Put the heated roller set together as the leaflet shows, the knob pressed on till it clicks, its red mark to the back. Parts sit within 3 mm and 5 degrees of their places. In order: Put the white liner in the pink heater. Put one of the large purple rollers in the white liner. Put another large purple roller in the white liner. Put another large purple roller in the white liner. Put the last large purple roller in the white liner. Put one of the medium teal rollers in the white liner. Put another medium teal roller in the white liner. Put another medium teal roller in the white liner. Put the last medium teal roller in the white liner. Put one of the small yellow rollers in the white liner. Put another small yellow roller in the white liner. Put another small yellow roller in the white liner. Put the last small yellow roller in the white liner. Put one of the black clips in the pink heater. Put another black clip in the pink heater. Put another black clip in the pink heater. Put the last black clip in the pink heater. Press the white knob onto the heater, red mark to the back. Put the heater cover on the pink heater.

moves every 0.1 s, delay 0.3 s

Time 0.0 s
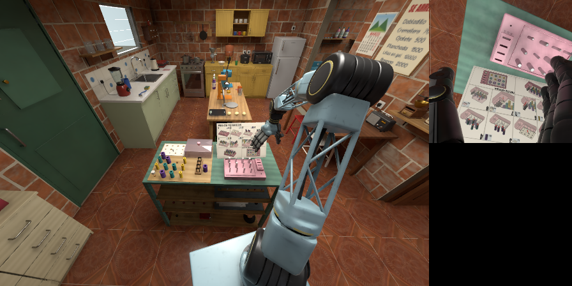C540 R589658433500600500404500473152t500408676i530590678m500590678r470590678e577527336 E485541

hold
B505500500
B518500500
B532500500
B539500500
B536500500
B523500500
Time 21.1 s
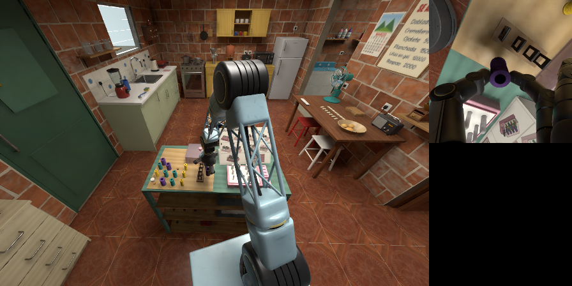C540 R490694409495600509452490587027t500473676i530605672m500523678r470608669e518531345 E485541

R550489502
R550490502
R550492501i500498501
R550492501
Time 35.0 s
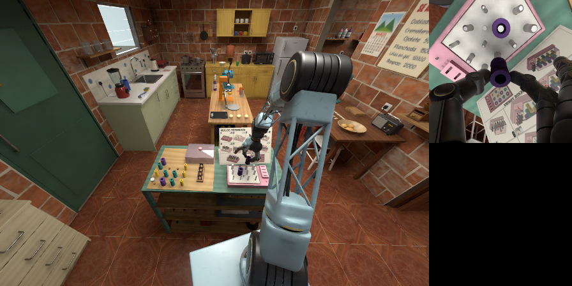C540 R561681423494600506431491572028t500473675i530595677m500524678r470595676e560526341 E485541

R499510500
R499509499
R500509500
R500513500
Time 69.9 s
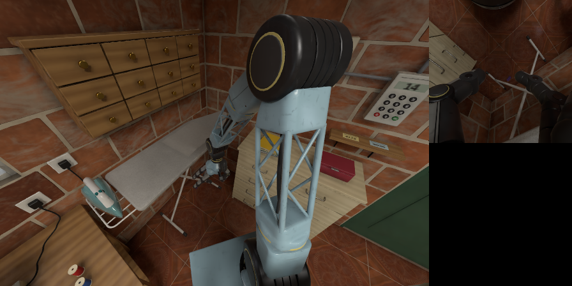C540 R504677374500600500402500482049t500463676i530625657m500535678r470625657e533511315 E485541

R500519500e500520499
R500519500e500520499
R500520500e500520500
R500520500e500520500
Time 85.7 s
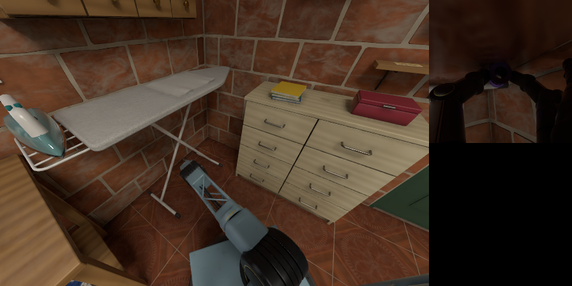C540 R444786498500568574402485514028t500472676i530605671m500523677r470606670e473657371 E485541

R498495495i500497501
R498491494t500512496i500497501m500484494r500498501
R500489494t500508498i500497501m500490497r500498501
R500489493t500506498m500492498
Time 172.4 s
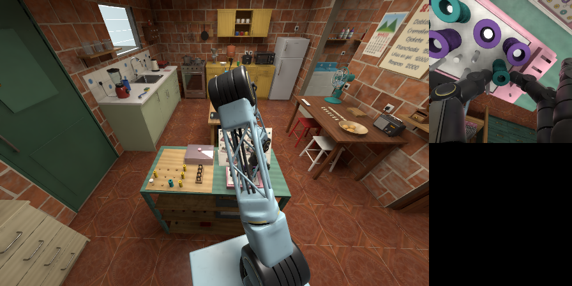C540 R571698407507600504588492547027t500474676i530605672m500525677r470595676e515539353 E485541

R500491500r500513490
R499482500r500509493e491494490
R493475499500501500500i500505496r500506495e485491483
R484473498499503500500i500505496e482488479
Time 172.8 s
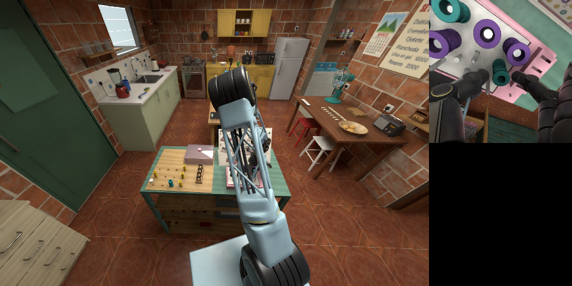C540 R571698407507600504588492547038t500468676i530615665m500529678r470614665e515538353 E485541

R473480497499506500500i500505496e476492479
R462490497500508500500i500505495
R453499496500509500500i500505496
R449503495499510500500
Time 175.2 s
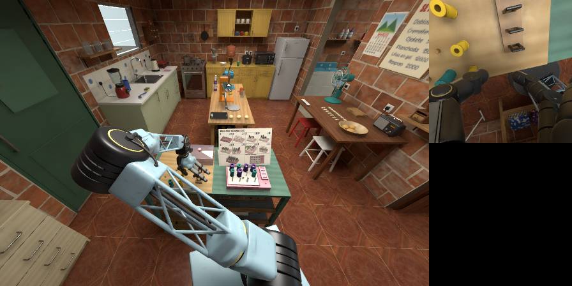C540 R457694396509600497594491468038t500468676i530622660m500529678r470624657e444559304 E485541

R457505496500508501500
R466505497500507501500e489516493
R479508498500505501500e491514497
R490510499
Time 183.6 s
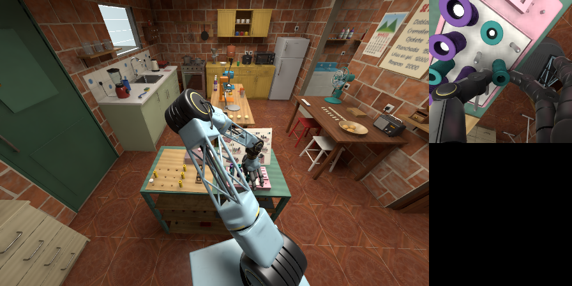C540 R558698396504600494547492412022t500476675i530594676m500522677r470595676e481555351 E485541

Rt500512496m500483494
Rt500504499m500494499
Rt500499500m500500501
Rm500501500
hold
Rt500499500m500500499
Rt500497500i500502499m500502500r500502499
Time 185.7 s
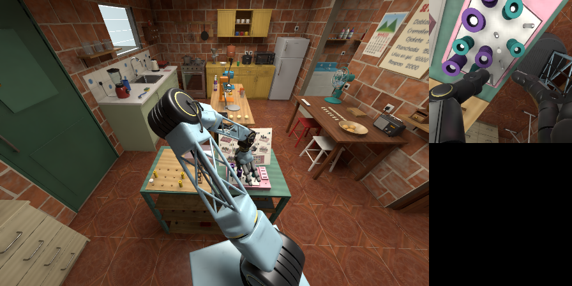C540 R543686400504600494547493412036t500469675i530625657m500529678r470623658e474550340 E485541

R448506514e479513488
R449506514e481513489
R449506514e482513490
R448506515e484514491
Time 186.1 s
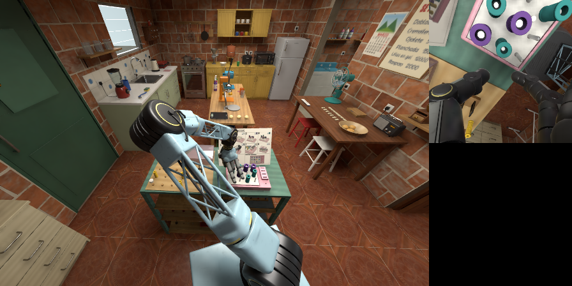C540 R521688406505600494547492412036t500469675i530623659m500529678r470625657e462555333 E485541

R448506515499500501500e485515493
R449506514e485516494
R449506514e486515494
R448506514e487516495
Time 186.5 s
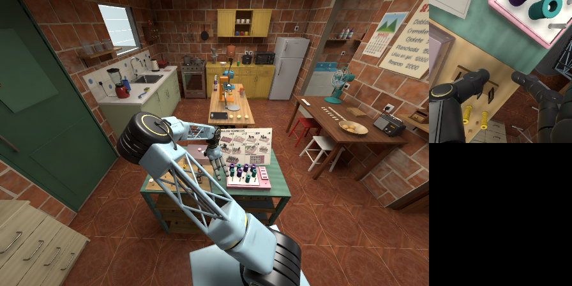C540 R498691413505600493547492412036t500469675i530623659m500529678r470625657e454562328 E485541

R449506515e488517497
R449506515e489517499
R449506514e490518500
R450505513e491518501
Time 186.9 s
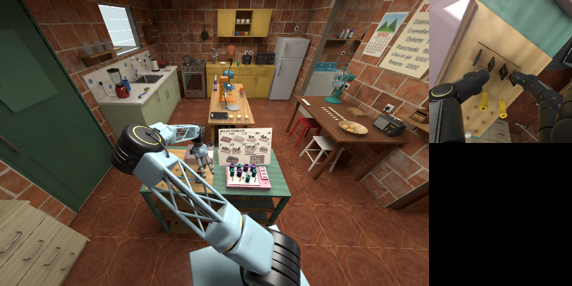C540 R475693419505600492547491412036t500469675i530623659m500529678r470625657e447569326 E485541

R456505512e493517503
R465505511e495515504
R478509507
R489511504
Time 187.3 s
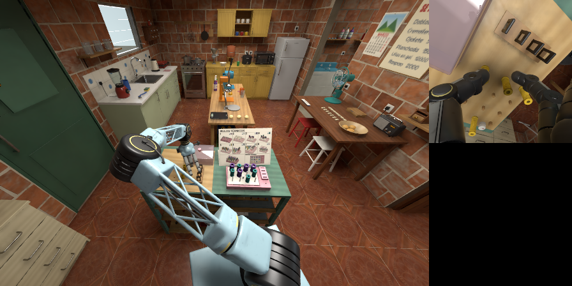C540 R453696425505600492547491412036t500469675i530623659m500529678r470625657e442578325 E485541

R497507502
R500502500
hold
hold
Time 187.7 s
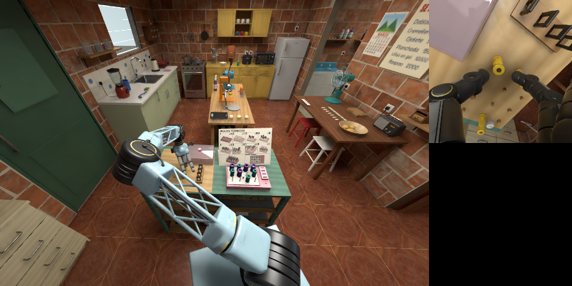C540 R444700427505600492547491412036t500469675i530623659m500529678r470625657e440584327 E485541

R500505500i500502498m500499500
R500510500t500501500m500497500
R500512501500499500500t500506499i500499500m500490498r500497502
R500512501t500502500i500502498m500499500r500500499
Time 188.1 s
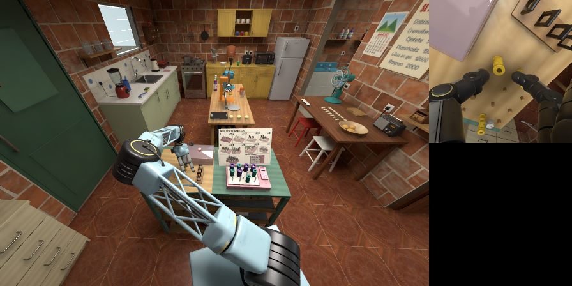C540 R444700427504600493547492412036t500469675i530623659m500529678r470625657e440584327 E485541

R501511500t500505499i500502498m500493498r500499500
R501509499t500499501i500505496m500504501r500502498
R500505499r500502499
R500502500i500505496
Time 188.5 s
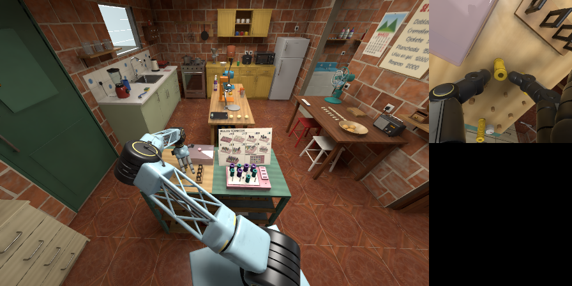C540 R444706428504600493548491413028t500472675i530620661m500524677r470623658e440587328 E485541

Ri500502498
hold
Rt500502500m500499500
Rt500505500m500495500
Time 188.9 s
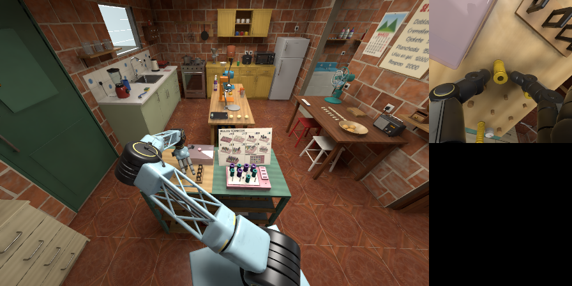C540 R444708427504600493548492412031t500472676i530625657m500526678r470626656e439588329 E485541

Rm500492500
Rt500505500m500496500
Rt500505500m500496500
Rt500505500m500496500
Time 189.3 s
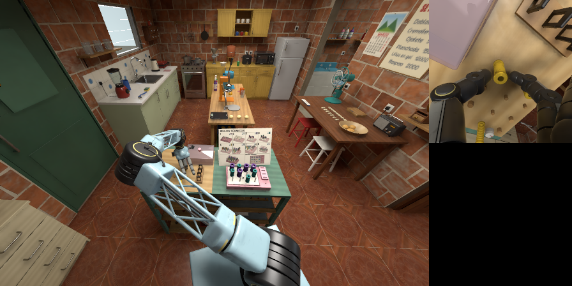C540 R444708427504600493548492412026t500474676i530622659m500524678r470625657e439588329 E485541

Rt500505498i500501499m500491497r500498501
Rt500510496i500498502m500482493r500495505
R500498500t500515494i500494505m500475489r500493506
R500491500t500514494i500492506r500492506
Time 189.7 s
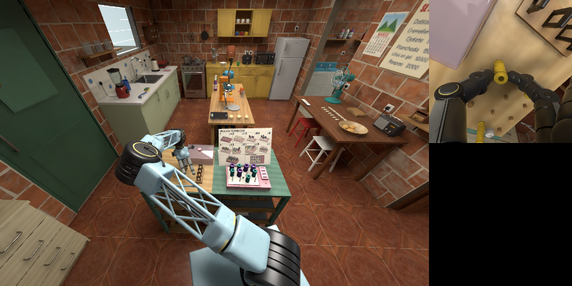C540 R444708427504600493548492412019t500478676i530622659m500521678r470625657e439588329 E485541

R501482500t500516494i500492506m500476490r500492506
R503471499i500494504r500492506e502486494
R506463499i500498501r500492505e504481493
R514460498500499500500r500492505e507476492
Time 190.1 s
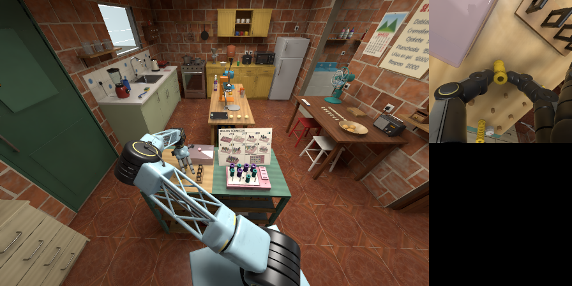C540 R444705427504600493548492412016t500479675i530613667m500519677r470616664e440587328 E485541

R525463496i500503498r500492505
R536471494499498499500r500492505
R543480493499497499500i500504497r500492504
R549489492500497500500
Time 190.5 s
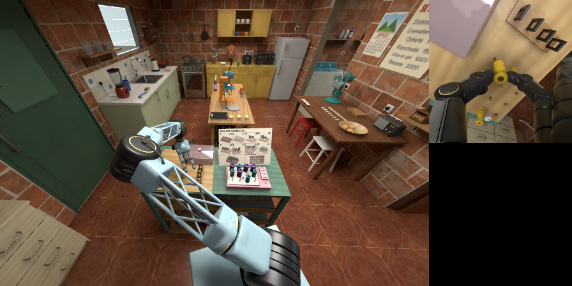C540 R448689427504600493548492413016t500479675i530604673m500519677r470607670e442578325 E485541

R551495491500497500500e511484502
R551497491499497499500r500496501e510488504
R550498491499497499500e512487506
R551498491500496499500e514486507
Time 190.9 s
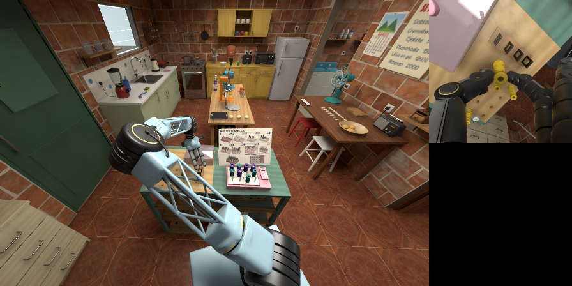C540 R468682423504600493552492415016t500479675i530603674m500519677r470598675e447567324 E485541

R552497491500497499500e515487508
R551497491500497499500e516488509
R551497491500497500500e517488510
R551497491500497500500
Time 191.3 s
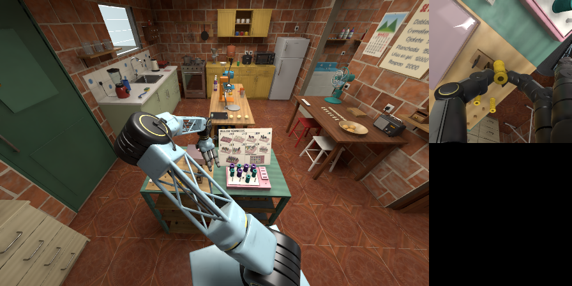C540 R490681420504600493557492418016t500479675i530602674m500519677r470594676e453561326 E485541

R551497491499497499500
R550498492499497499500
R550498491500497499500
R551497491500497499500e520491513
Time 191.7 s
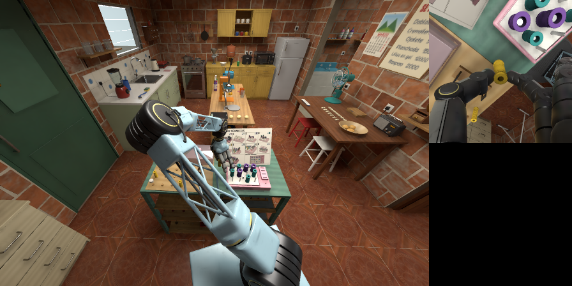C540 R512680416504600494560492421016t500479675i530602674m500519677r470594676e461555331 E485541

R551497491500497499500e521493514
R550497492500497499500e523493515
R549497491500497500500e523493515
R542498492500497500500e521495513
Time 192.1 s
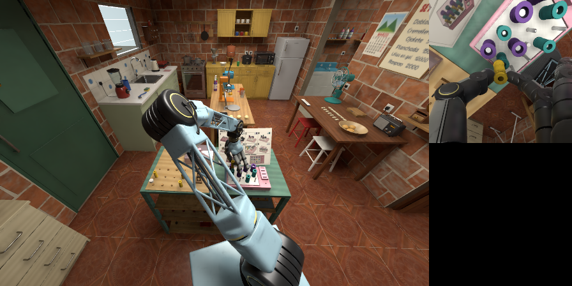C540 R535679412505600493564492424016t500479675i530602674m500519677r470594676e471550337 E485541

R533500495500498499500
R520505497500499499500
R510508498
R504506499
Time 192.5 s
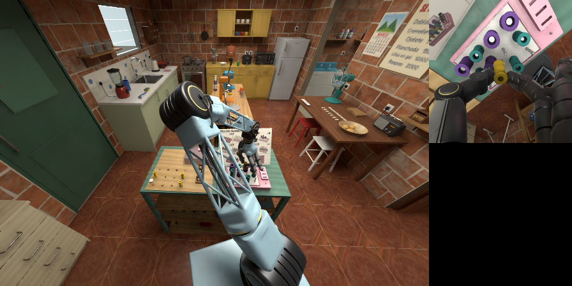C540 R554678409505600494568492427016t500479675i530602674m500519677r470594676e481547343 E485541

R501502499
hold
hold
R500506501
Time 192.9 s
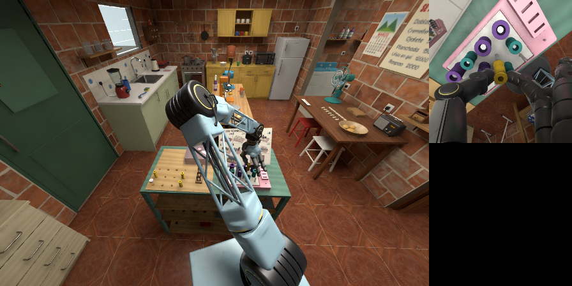C540 R559680408506600494568492427016t500479675i530602674m500519677r470594676e485547346 E485541

R500511501
R500512501500500501500
R500510500
R500509500
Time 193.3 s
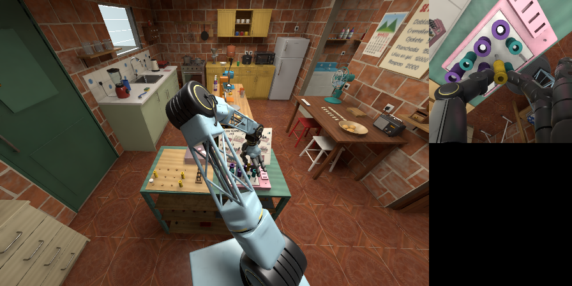C540 R559682408506600494568491427016t500479675i530602674m500519677r470594676e485548347 E485541

R499509500
R500513500
R500517500
R500519500
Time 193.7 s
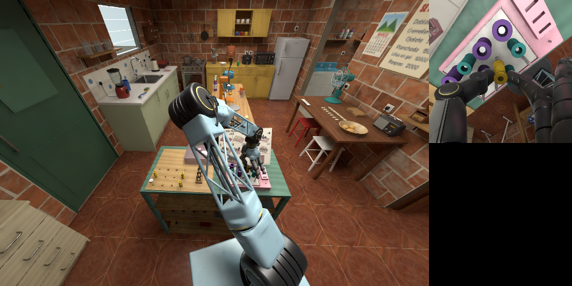C540 R558687408505600494568492427016t500479675i530602674m500519677r470594676e486550350 E485541

R500518500
R500513500501500500500
R500508500e498505504
R500504500
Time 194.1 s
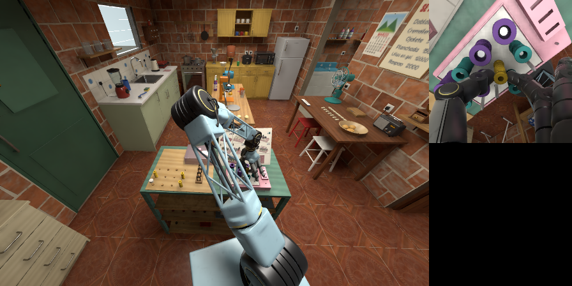C540 R559694408505600494568492427016t500479675i530602674m500519677r470594676e486553353 E485541

hold
hold
Rt500511496i500505497m500481493
Rt500504499i500502499m500494498
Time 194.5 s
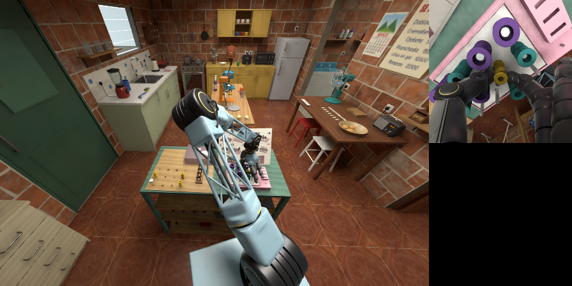C540 R559698408505600494568492427016t500479675i530602674m500519677r470594676e486556355 E485541

Rt500499500i500501500m500501500
hold
Rt500499500i500499500
Rt500499500i500498501m500500499
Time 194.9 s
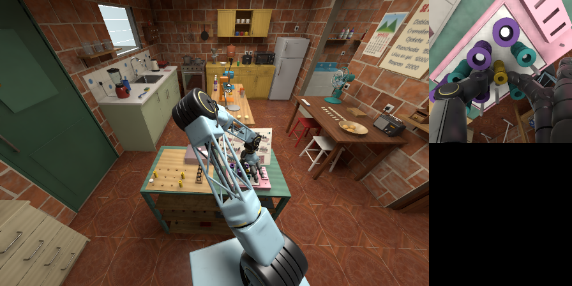C540 R558698408505600495568492427018t500479676i530603673m500520678r470594676e486556355 E485541

Rt500497500i500502499m500502500r500506498
Rt500493500i500509495m500506500r500513494
Ri500514490m500506500r500520489
Rt500496500i500515489m500504500r500518489
R500498500i500514489m500501500r500515489
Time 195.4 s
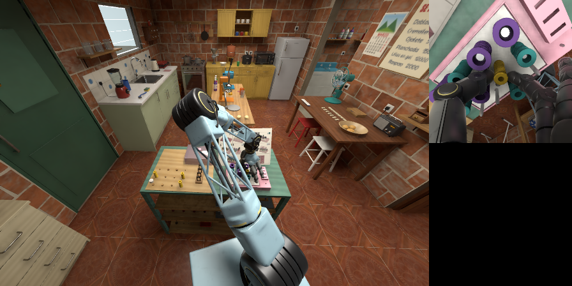C540 R558698408505600495568492427022t500477676i530602674m500522678r470596676e486556355 E485541

R500491500i500510492r500510492
R498482500i500506495r500507494
R493475500
R484473500i500501499
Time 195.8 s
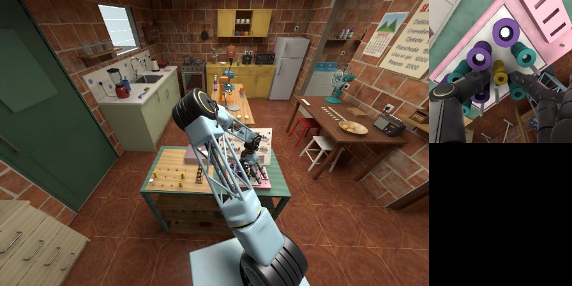C540 R558698408505600495568492427032t500471676i530618662m500527678r470617663e486555355 E485541

R471481501r500501499
R459492501e476499479
R452501501e472505479
R448505501i500502498
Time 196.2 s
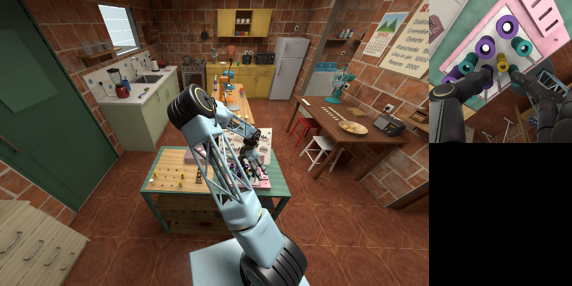C540 R555688408505600495568493427032t500471676i530624657m500527678r470624658e484550348 E485541

R447506501
R447506501
R448506501e475509482
R448506501i500503497
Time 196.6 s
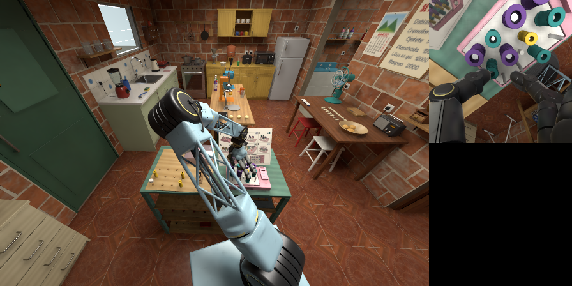C540 R535686409506600495568492427032t500471676i530623659m500527678r470624657e473550339 E485541

R447506501
R447506500
R447506501
R448506501499500500500e479514484
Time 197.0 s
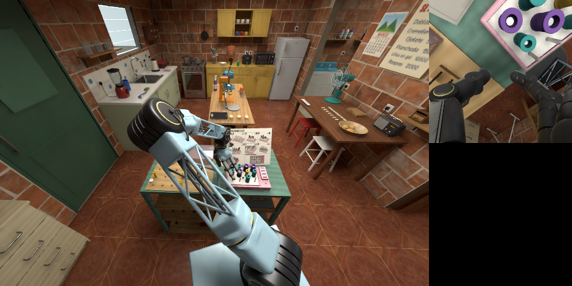C540 R512689409506600494568492427032t500471676i530623659m500527678r470624657e462554330 E485541

R448506501e480515485
R447507501e482514486
R448506501e484513487
R448506501e485514488
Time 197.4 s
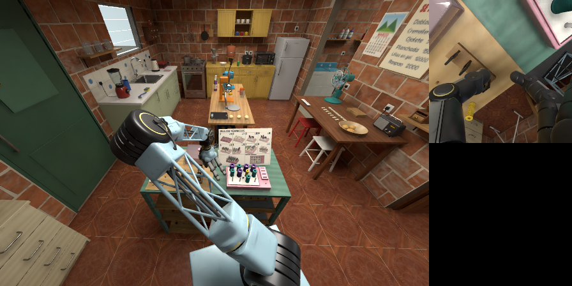C540 R489692409506600494568491427032t500471676i530622659m500527678r470624657e452559323 E485541

R448506501e486514489
R449506501e487514490
R456505501e489513493
R465506501
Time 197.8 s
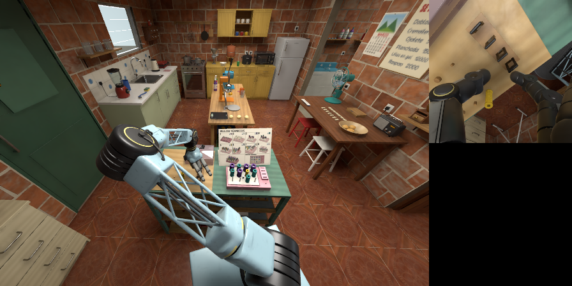C540 R465694410506600493568491427032t500471676i530622659m500527678r470624657e445566317 E485541

R478508501
R489511500
R496508500
hold
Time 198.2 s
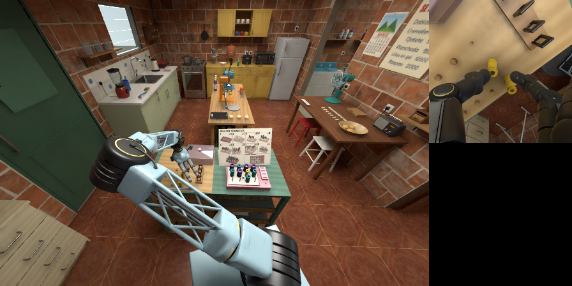C540 R446697410507600493568491427032t500471676i530622659m500527678r470624657e440572313 E485541

hold
R501504500
R501510500500499500500
R501513500
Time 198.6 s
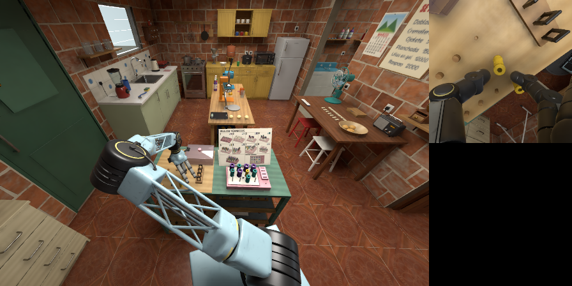C540 R443700410506600493568491427032t500471676i530622659m500527678r470624657e439574314 E485541

R501512500
R500511500
R500509500
R500505500
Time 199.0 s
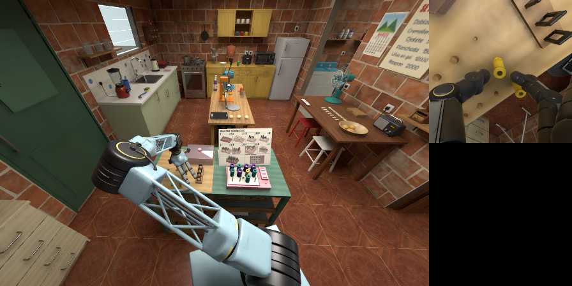C540 R443704410506600493569491428032t500471676i530622659m500527678r470624657e438576315 E485541

hold
hold
Rt500502500i500502498m500499500
Rt500505500m500496500
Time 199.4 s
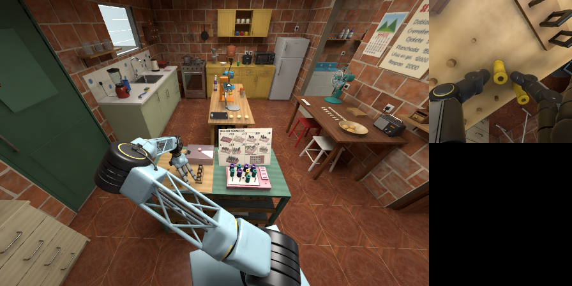C540 R443708410506600494568491428032t500471676i530622659m500527678r470624657e438578316 E485541

Rt500505500m500492500
Rt500505500i500503497m500496500
Rt500505500m500496500
Rt500501500m500500501
Rt500505498i500502498m500491497r500498502
Rt500511496i500499501m500481493r500493506
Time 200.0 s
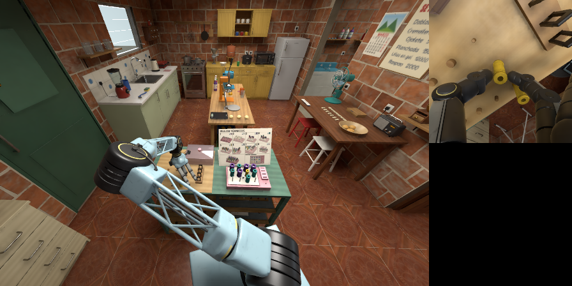C540 R443708410506600494569491428023t500475676i530621660m500521678r470624657e438578316 E485541

R500499500t500515494i500495504m500475489
R500492500i500493506m500477490r500492506
R501482500t500516494i500492506m500476490r500492506
R503471500i500493505m500477490r500492506e504485491
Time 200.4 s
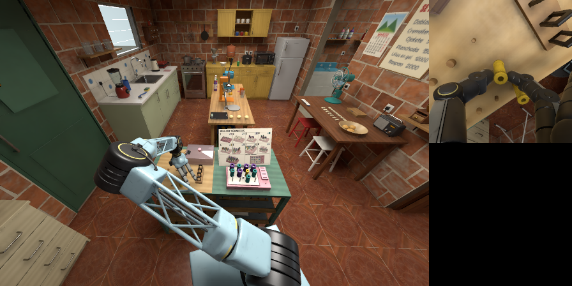C540 R443708410506600494569491428019t500477676i530620662m500520678r470622659e438578316 E485541

R506464499r500492505e506481489
R514461498500500500500i500499501r500492505e509476490
R523462497r500492505e512474491
R534470496r500492505
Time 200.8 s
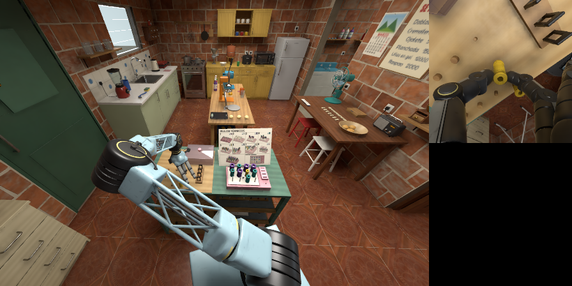C540 R443700410506600494569492428018t500478675i530609669m500519677r470612667e439574314 E485541

R542480494
R548489494
R550494494e513485505
R551497493e512488506
